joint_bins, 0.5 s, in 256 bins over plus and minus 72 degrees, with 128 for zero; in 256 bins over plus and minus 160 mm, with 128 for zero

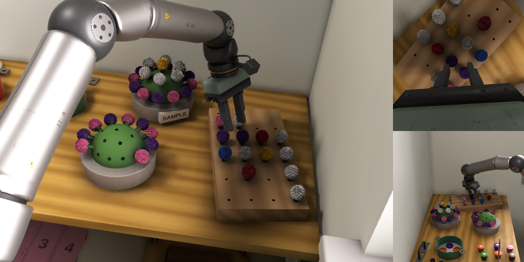R joints 7 56 -28 63 3 68 98, 618 -304 109, -19 -29 -94, -83 56 0, 37. Torso joints 536. Camera -218 -307 736, 78 9 -62, 14 -99 4

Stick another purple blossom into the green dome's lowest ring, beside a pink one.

127 137 123 114 122 137 133 87 128
